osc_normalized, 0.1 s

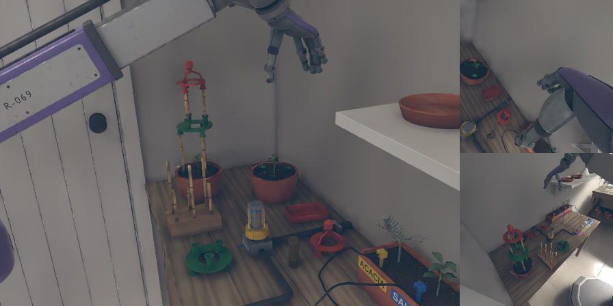R 717 -198 454, 0 0 -100, 100 0 0, 93, tips 15 -10 122, 21 103 119, 4 105 123, -13 105 119, -28 101 98. Base. Camera 66 -829 639, 56 74 -37, 78 -62 -5

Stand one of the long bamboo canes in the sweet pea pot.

[0.002, 0.003, 0.000, 0.000, 0.000, 0.000, -1.00, 0.000, 0.000, 0.000, 0.000, 0.000, 0.000, 0.000, 0.000, 0.000, 0.000, 0.000, 0.000, 0.000, 0.000, 0.000, -0.013, 0.049, 0.058]
